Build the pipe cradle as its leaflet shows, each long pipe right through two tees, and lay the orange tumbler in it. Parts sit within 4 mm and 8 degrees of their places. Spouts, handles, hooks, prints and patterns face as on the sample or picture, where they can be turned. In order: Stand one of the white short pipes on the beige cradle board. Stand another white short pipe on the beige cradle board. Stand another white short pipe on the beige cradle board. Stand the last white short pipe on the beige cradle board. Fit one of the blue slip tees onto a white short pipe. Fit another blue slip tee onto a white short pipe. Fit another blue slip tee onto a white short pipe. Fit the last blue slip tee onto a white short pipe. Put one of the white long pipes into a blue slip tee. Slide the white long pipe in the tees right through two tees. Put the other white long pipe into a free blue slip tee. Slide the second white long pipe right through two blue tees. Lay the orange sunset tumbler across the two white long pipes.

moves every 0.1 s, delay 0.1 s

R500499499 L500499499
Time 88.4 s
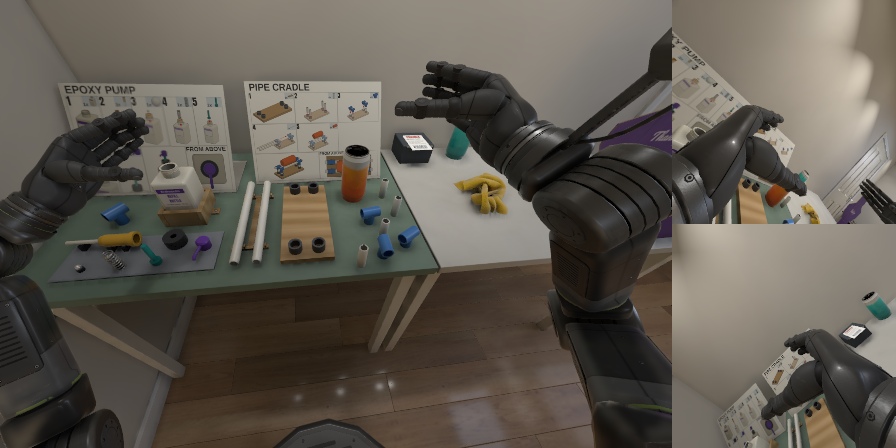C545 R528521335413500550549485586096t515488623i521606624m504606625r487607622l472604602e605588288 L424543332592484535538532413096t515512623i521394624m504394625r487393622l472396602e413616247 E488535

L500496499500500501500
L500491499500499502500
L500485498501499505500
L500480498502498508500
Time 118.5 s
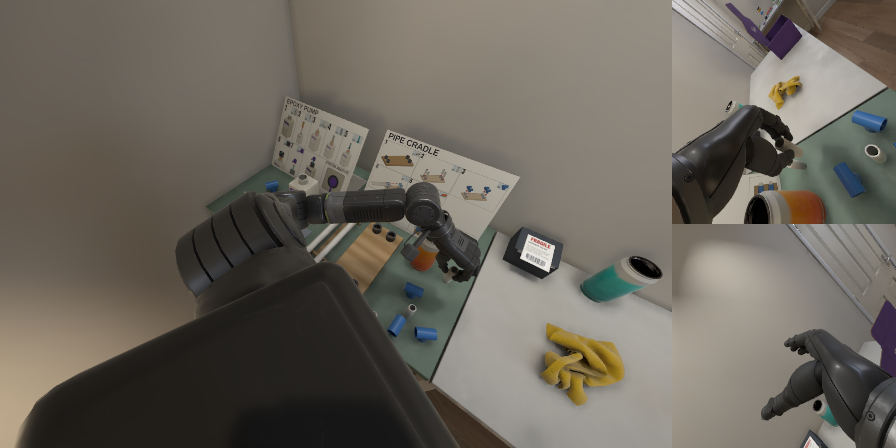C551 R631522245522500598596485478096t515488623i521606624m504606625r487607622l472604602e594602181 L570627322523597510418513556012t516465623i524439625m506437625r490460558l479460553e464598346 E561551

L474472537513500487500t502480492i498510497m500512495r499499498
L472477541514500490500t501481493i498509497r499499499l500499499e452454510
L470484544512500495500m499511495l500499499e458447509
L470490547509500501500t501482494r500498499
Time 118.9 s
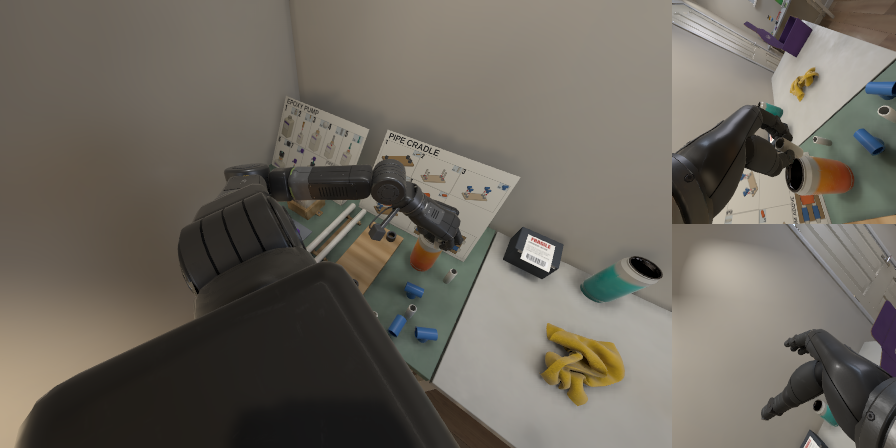C551 R631521245522500598596485478096t515488623i521606624m504606625r487607622l472604602e595602181 L560616338539588526421517559012t516465623i524439625m506437625r490458557l478459551e445580350 E561551

L471497549505499507500t501483494i499508497m500510496
L473504549500499512500e491461506
L475511546494500515500e500483504
L477517543489501515500
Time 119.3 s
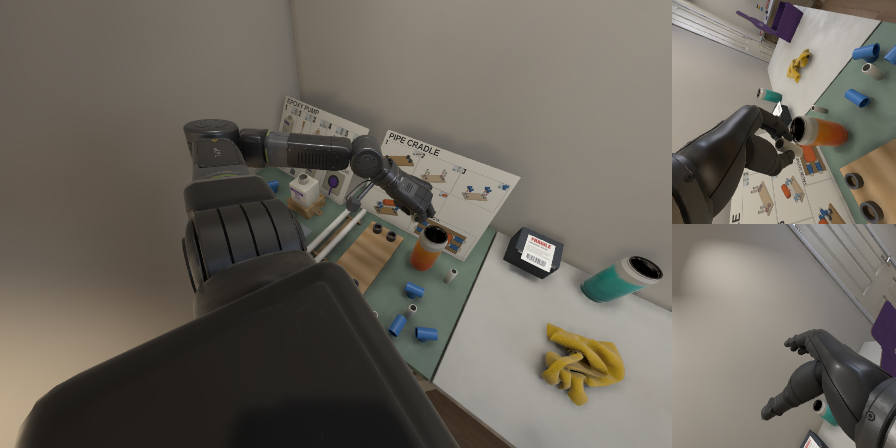C551 R631521245522500597596485478096t515488623i521606624m504606625r487607622l472604602e595601181 L548616357529591530420506559012t516465623i524439625m506437625r490457556l478458551e440564353 E561551

L480522538487501514500
L483528533485501513500t502482493m499511495
L485537527485501512500
L488544523485501510500
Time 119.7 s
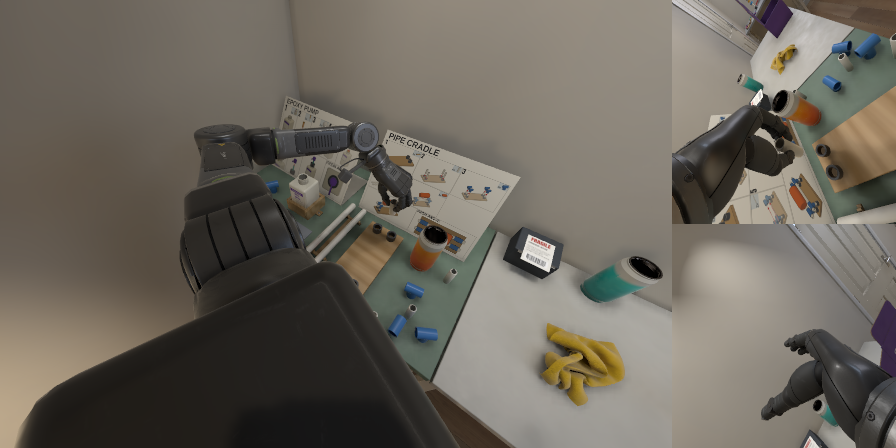C551 R631521245522500597596485478096t515488623i521606624m504606625r487607622l472604602e595601181 L539626372512599512420503560012t516465623i524439625m506437625r490457556l478458551e447575353 E561551

L492545515489501507500t502481492i498509497m500511495
L495539509494501504500
L497528503t502480492m500512495
L498518501500500501500t502479492i498510497
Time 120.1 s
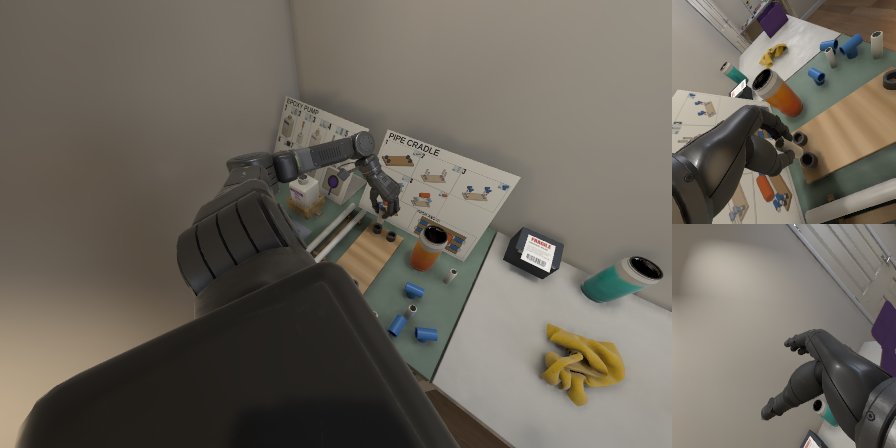C551 R631522245522500597596485478096t515488623i521606624m504606625r487607622l472604602e594601181 L536643377504600498421505561012t516465623i524439625m506437624r490457556l478458551e456586351 E561551

Lt502478491m499513494
hold
L500499499t502479492
hold
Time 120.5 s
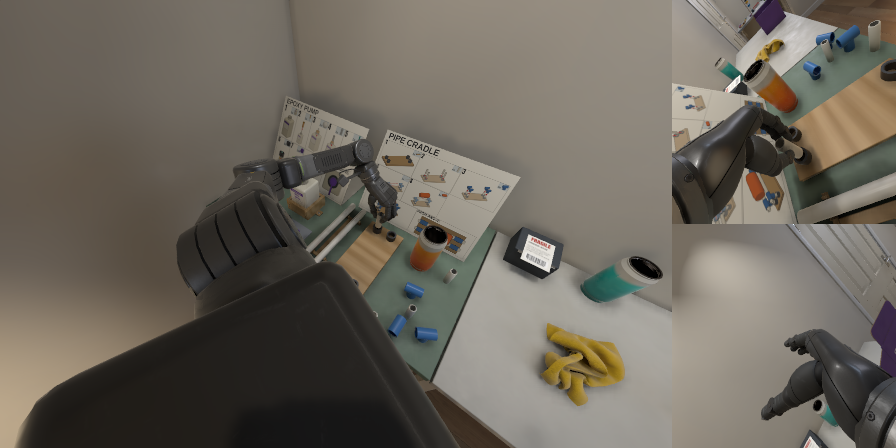C551 R631522245522500597596485478096t515488623i521606624m504606625r487607622l472604602e595601181 L536647377503600498421504561012t516465623i524439625m505438624r490457556l478458551e457587351 E561551

Lt501480492m501512495
hold
hold
Lt501481493i498508497m499511495
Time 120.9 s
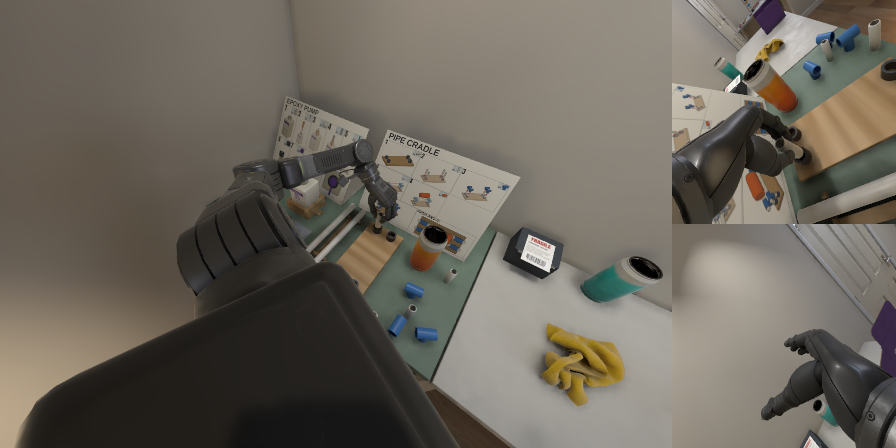C551 R631522245522500597596485478096t515488623i521606624m504606625r487607622l472604602e594602181 L536647377503600498421504561012t516465623i524439625m506437625r490457556l478458551e456587351 E561551

L500498499
Lt501482493
L501497498
Lt501481493
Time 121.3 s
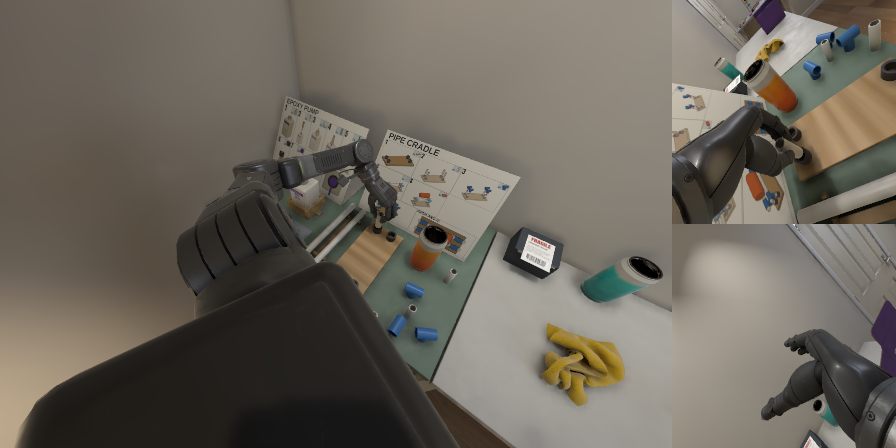C551 R631522245522500597596485478096t515488623i521606624m504606625r487607622l472604602e594602181 L536647377503600498421504561012t516465623i523439625m506438624r490457556l478458551e456587351 E561551

L500498499t501480492i499509497m500512495
hold
hold
L500500500499500500500t503470486i498514495m499517492
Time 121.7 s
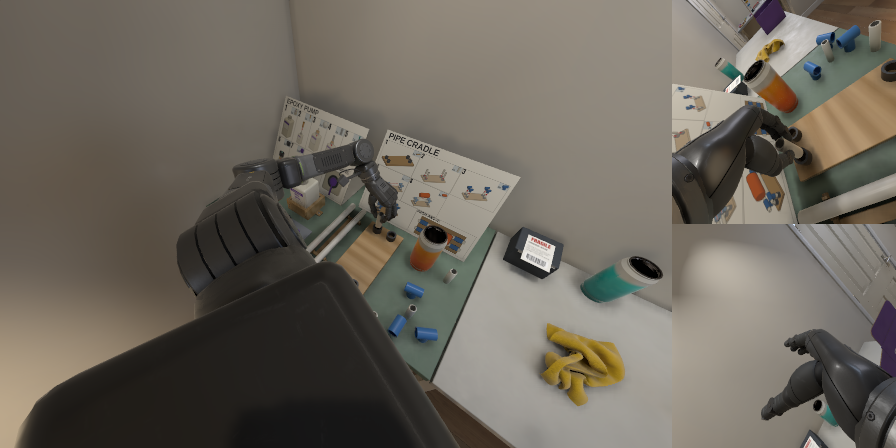C551 R631522245522500597596485478096t515488623i521606624m504606625r487607622l472604602e594601181 L536646377503600498421504561012t516465623i523439625m506438624r490457556l478458551e456587351 E561551

L501502500498500500500t503468484i498516494m499518491
L501503501498500500500t503467484i497517494m500519491
L501503502498500500500i497516494m501519490
L500503502
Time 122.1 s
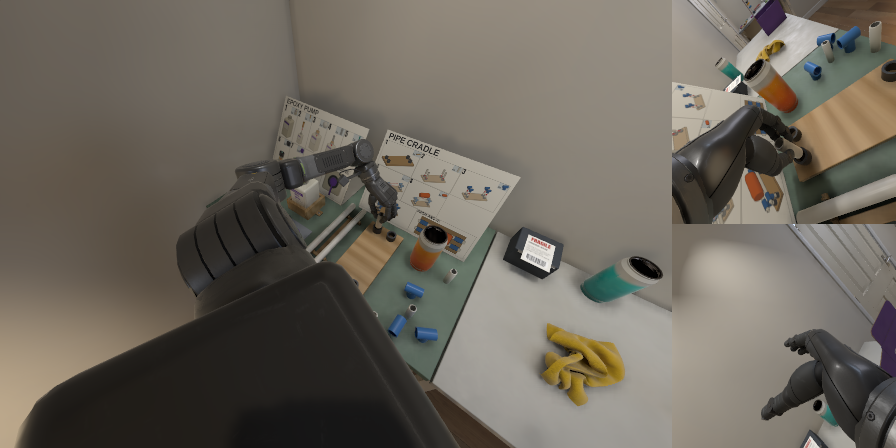C551 R631521245522500597596485478096t515488623i521606624m504606625r487607622l472604602e595601181 L536648378503600496421505561010t516464623i524440625m505438624r490457556l478458551e458588351 E561551

L500504501499500500500t502470486i497514495m500519491
L500505499t502472487i497512495m500518491
L500505499t501473488m500517492
L500505499t501475489i497511496m500516492
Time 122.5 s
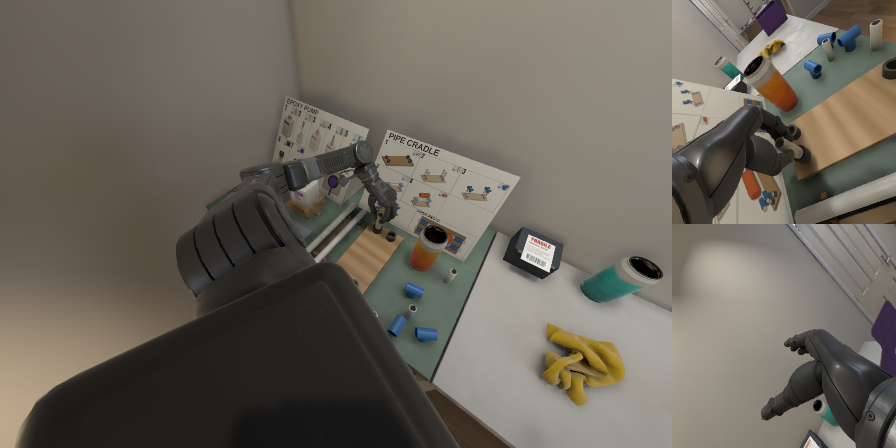C551 R631522245522500597596485478096t515488623i521606624m504606625r487607622l472604602e594601181 L536650378504600494421507560011t516464623i524440625m505438625r490457556l478458551e460589350 E561551

L499507499
L499509499
L499511499
L499511499
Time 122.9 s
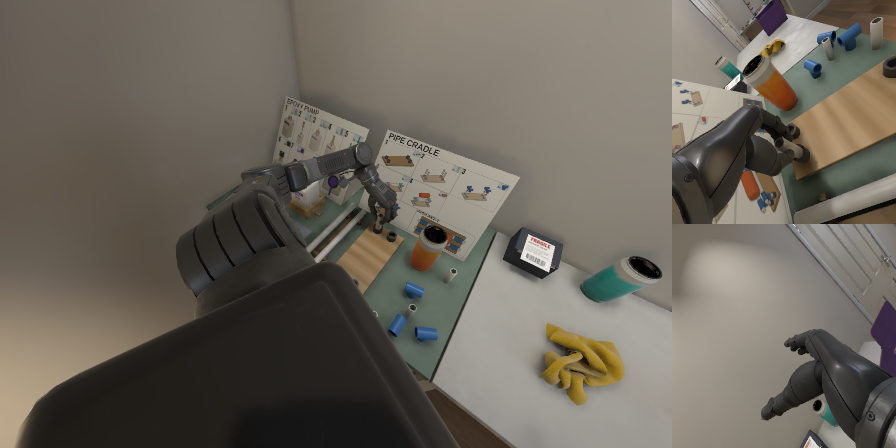C551 R631522245522500597596485478096t515488623i521606624m504606625r487607622l472604602e595602182 L536651379504600494421507560011t516464623i524440625m506437625r490457556l478458551e460590351 E561551

L499512499
L498514499
L498515499
L498516499t501474489i497512496m499518492
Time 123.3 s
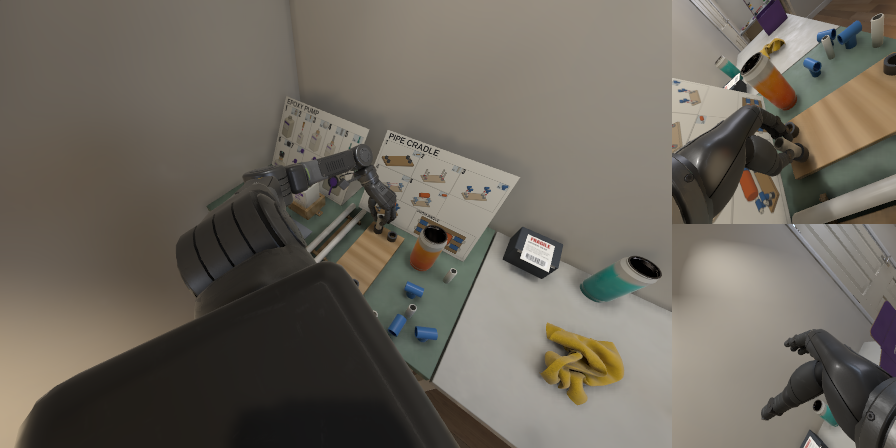C551 R631521245522500597596485478096t515488623i521606624m504606625r487607622l472604602e595602182 L537652379505600494421507560011t516464623i524440625m506437624r490457556l478458551e461591351 E561551

L498516499
L498515499
L498515500
L498515500
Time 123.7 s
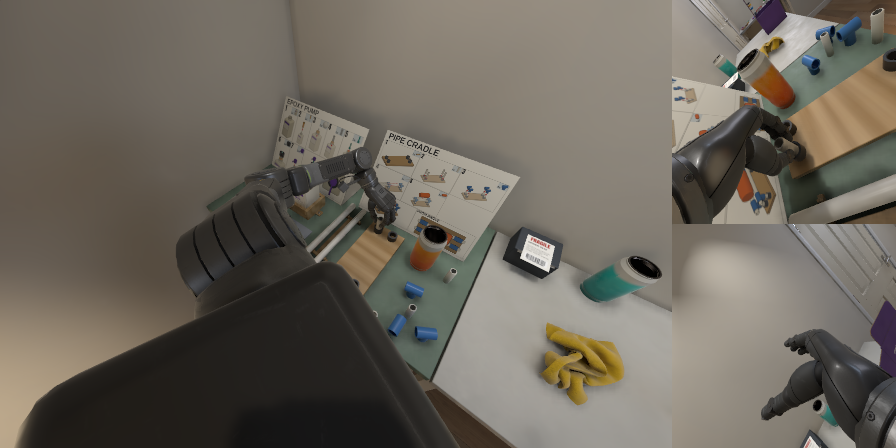C551 R631522245522500597596485478096t515488623i521606624m504606625r487607622l472604602e595602182 L537655379505600494421507560011t516464623i524439625m505437624r490457556l478458551e462592350 E561551

L500500501500500500500t503472488i498514495m500516494
L499500500500500501500
hold
hold
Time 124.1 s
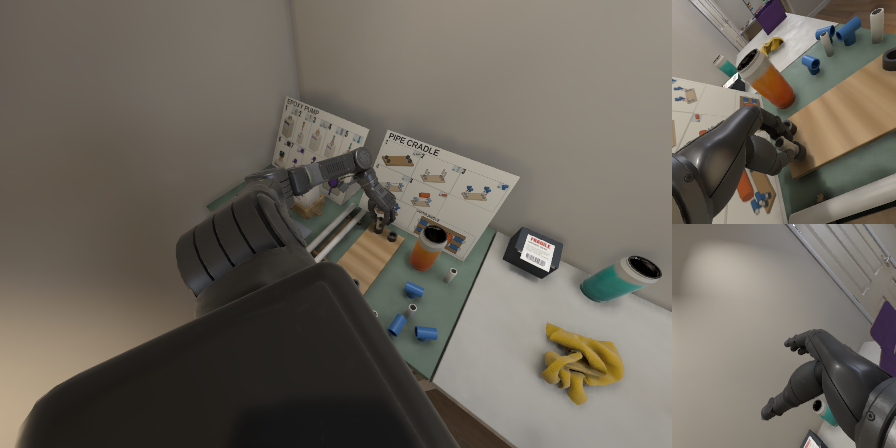C551 R631521245522500597596485478096t515488623i521606624m504606625r487607622l472604602e595601181 L536654379505600494421508560010t516464623i525439625m505437625r490457556l478458551e462592350 E561551

hold
hold
L500499499500500500500
hold
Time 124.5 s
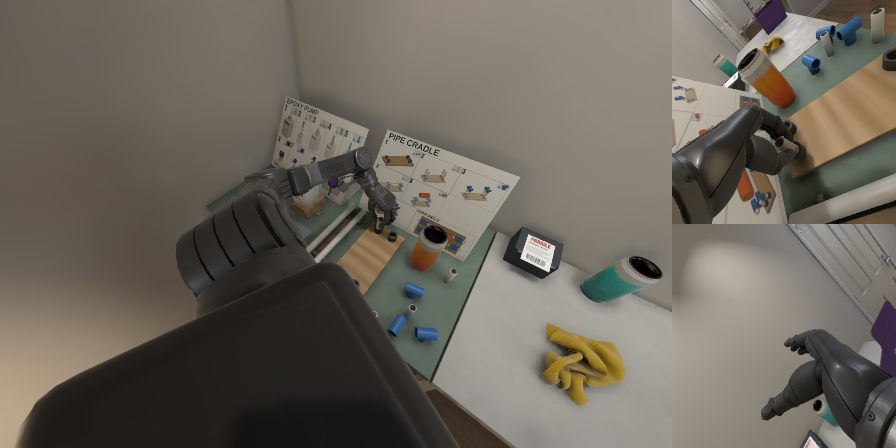C551 R631521245522500597596485478096t515488623i521606624m504606625r487607622l472604602e595601181 L536654379505600494421507560010t516464623i525440625m505437625r490457556l478458551e462592350 E561551

hold
hold
L500499499
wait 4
Lt501485494i498508497m500509496
L499500499500500501500t500499500i500501500m500501500
L498501499t500501500i500499500m500499500
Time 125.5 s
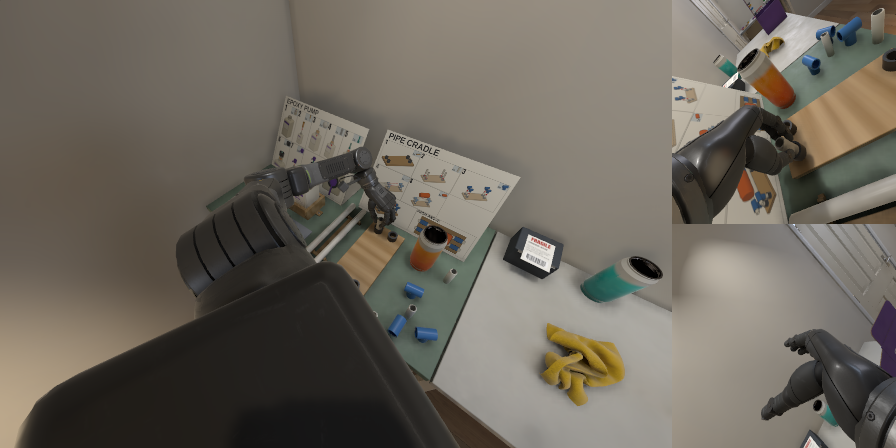C551 R631521245522500597596485478096t515488623i521606624m504606625r487607622l472604602e595601181 L536654379504600494421507560012t516465624i525439625m505436625r490457556l478458551e462592349 E561551

Lt500501500i500498500m500499500
L498501499501500501500t500501500i500498500m500498500
Lt500502500i500498500m500498500
Lt499510500i500492500m500492500r500501502l500501501
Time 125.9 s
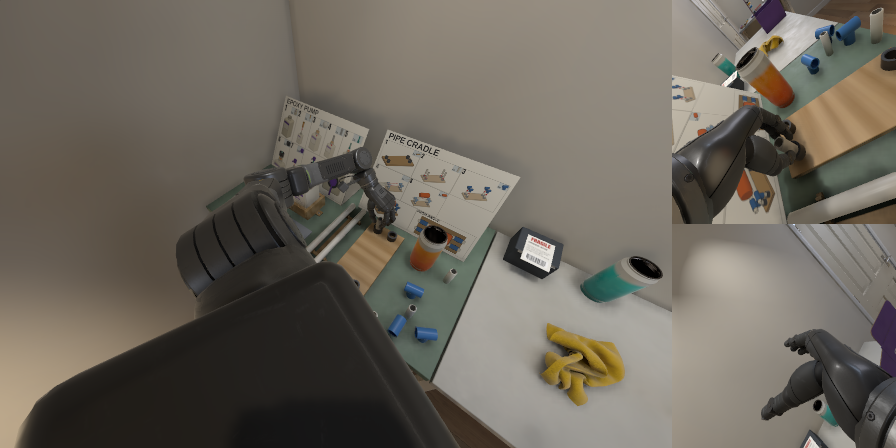C551 R631522245522500597596485478096t515488623i521606624m504606625r487607622l472604602e594601181 L536655379503600494420506560017t516467624i525436625m505434626r490457556l478458551e461591349 E561551

Lt499511500i499492500m501490499r500502506l500502505
Lm501495500r500501504l500501504
Li499498500m501501500r500503504l501501506
Lr500502504
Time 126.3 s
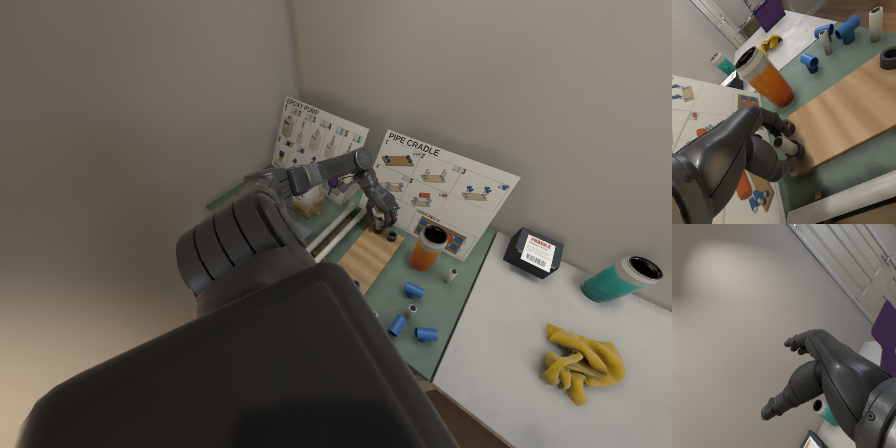C551 R631522245522500597596485478096t515488623i521606624m504606625r487607622l472604602e594601181 L536655379503600494420506560035t515477624i525429625m506426625r490459561l478460555e461591349 E561551

Lt500501501l501501504
Lr500500502l500500502
L500498499r500500502
L500495498r500499501
L500490498r500499501
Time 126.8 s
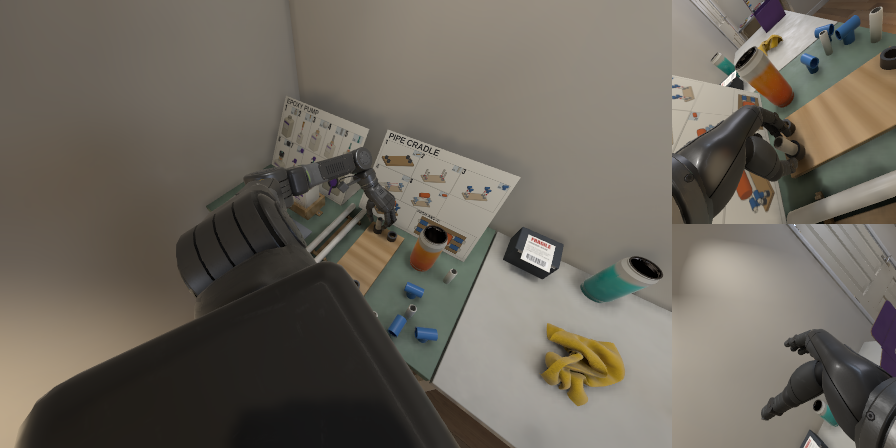C551 R631521245522500597596485478096t515488623i521606624m504606625r487607622l472604602e594601181 L536655379503600494420506560035t515478625i524428625m506428625r490461565l478461559e461591349 E561551

L501482498501502500500
L504471496502504499500
L508464491506507497500
L513462485510510496500
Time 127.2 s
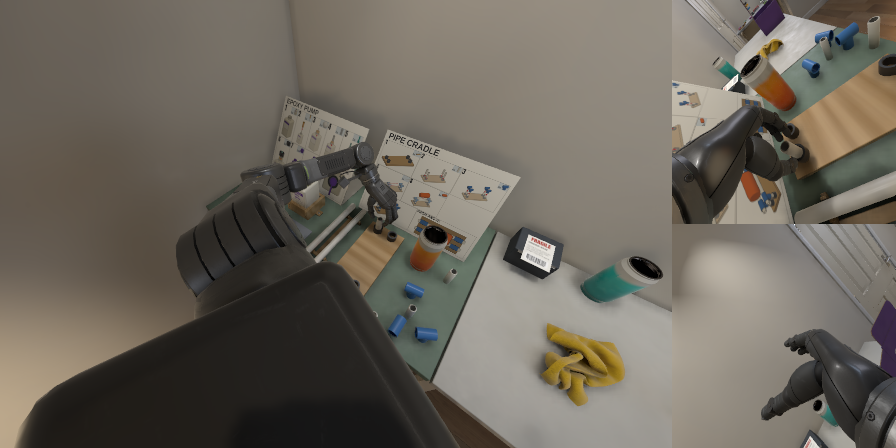C551 R631521245522500597596485478096t515488623i521606624m504606625r487607622l472604602e594601181 L537647378504600496423505563035t515478625i524428625m506428625r490460566l478461560e459587351 E561551

L517464479513512495500
L521466476513512493500
L523469474513512493500
L526471472512513493500
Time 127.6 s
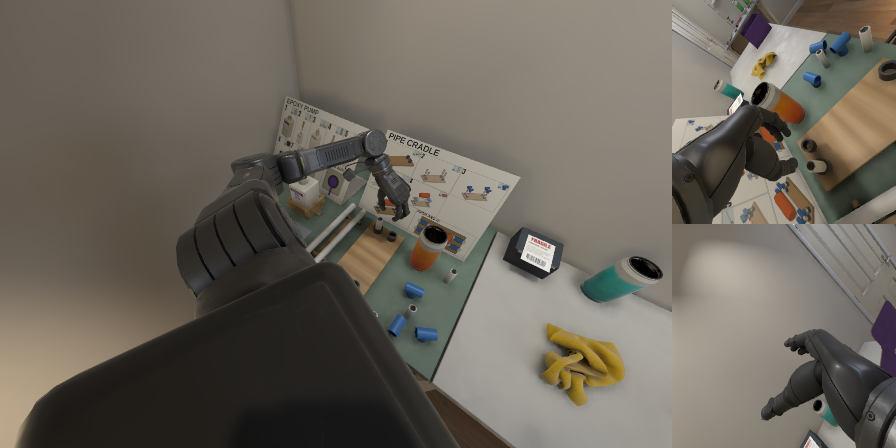C551 R631522245522500597596485478096t515488623i521606624m504606625r487607622l472604602e594602181 L544633371513598513434499575035t515478625i524428625m506428625r490460566l478461560e456583353 E561551

L529471471511514494500
L533472468510516494500
L535474465507517496500
L538478463503517499500
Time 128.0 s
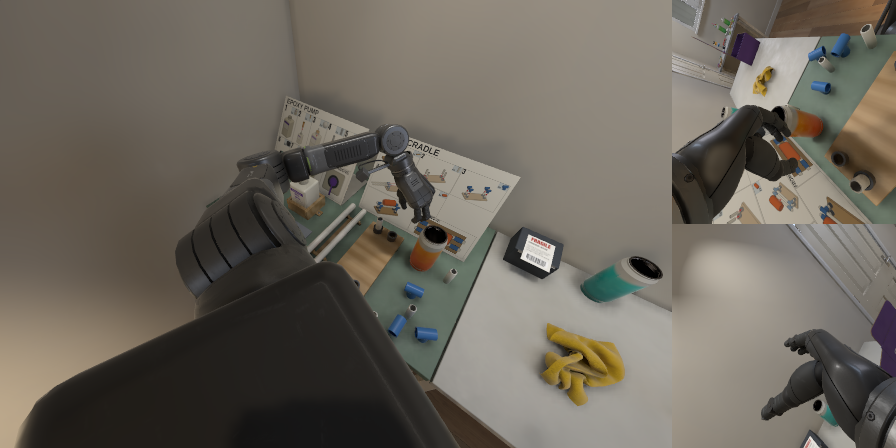C551 R631522245522500597596485478096t515488623i521606624m504606625r487607622l472604602e595601181 L557622359524594524450491586035t515478625i524428625m506428625r490460566l478461560e465585354 E561551

L539483465500517503500
L538490466497517506500
L536497469495516509500
L532505472494515511500
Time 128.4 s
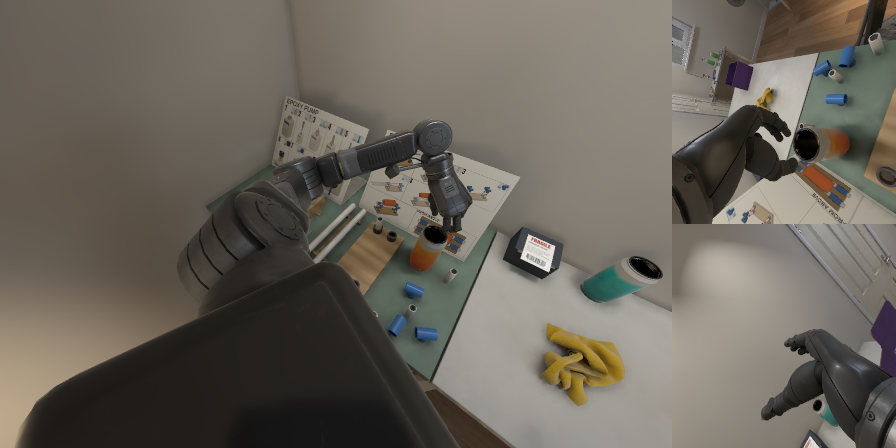C551 R631522245522500597596485478096t515488623i521606624m504606625r487607622l472604602e594601181 L572617346524596517472490595035t515478625i524428625m506428625r490460566l478461560e487589352 E561551

L529513475495514512500
L526522477495513513500
L522532480495512512500
L518542484496511510500
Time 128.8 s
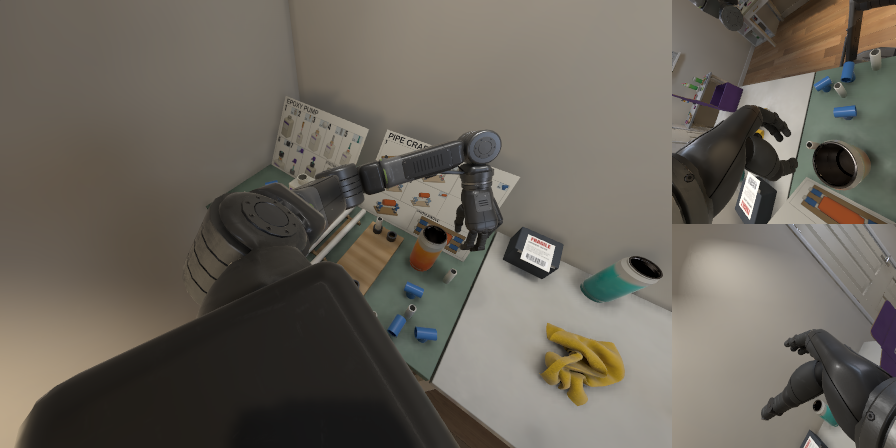C551 R631522245522500597596485478096t515488623i521606624m504606625r487607622l472604602e594601181 L583623336509599506492495600035t515478625i524428625m506428625r490460566l478461560e509589346 E561551

L512546488497509508500
L507542493498506505500
L502534497500504502500
L500523499
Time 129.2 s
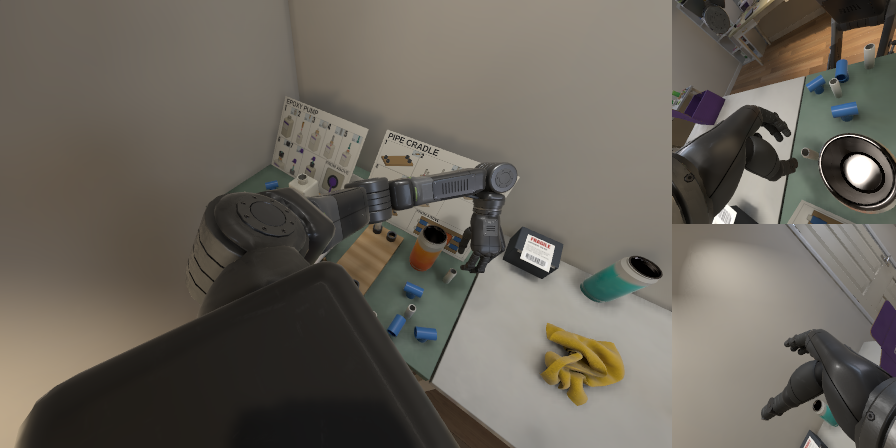C551 R631522245522500597596485478096t515488623i521606624m504606625r487607622l472604602e594601181 L587639332500600501503499600035t515478625i524428625m506428625r490460566l478461560e517590339 E561551

L499513500
hold
hold
hold
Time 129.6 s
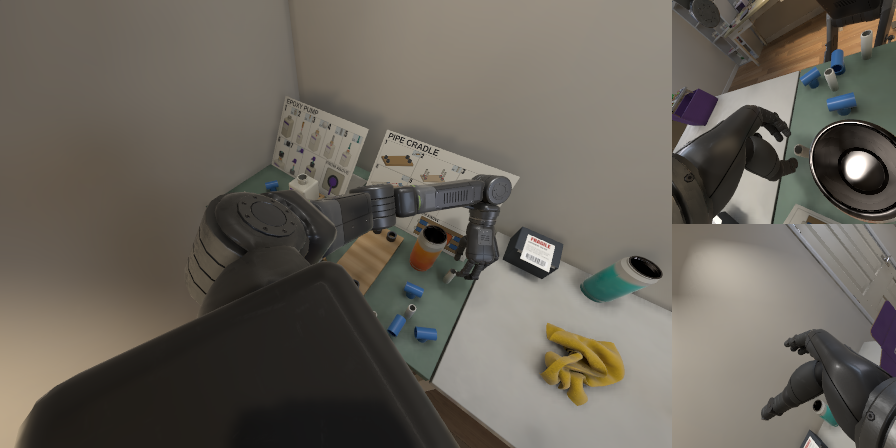C551 R631522245522500597596485478096t515488623i521606624m504606625r487607622l472604602e594601181 L587646332500600502505498600035t515478625i524428625m506428625r490460566l478461560e519592337 E561551

hold
hold
L499499500
L498499500
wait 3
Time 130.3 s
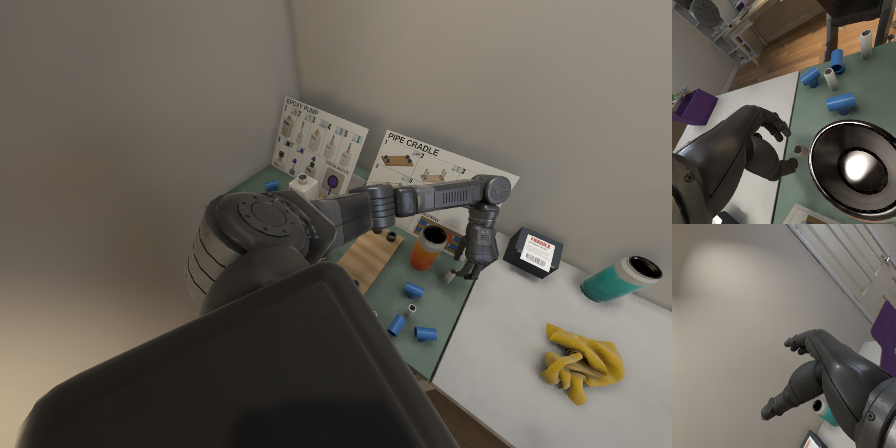C551 R631522245522500597596485478096t515488623i521606624m504606625r487607622l472604602e594601181 L587646332500600502505498600035t515478625i524428625m506428625r490460566l478461560e519592337 E561551

L498502500t500502500i499498500m500498500
L496507500499501500500
L495514500i500498500m500498500
L496520500498500500500
